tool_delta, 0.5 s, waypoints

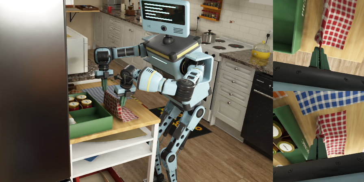R -160 722 1725, 9 98 -19, 86 2 51, 2. L -38 720 1514, -13 98 18, 87 2 49, 2. Base. Camera 848, 2 39 92, 100 -6 0

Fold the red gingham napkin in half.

R511527525515503498498 L502528530513496503498 B500500500
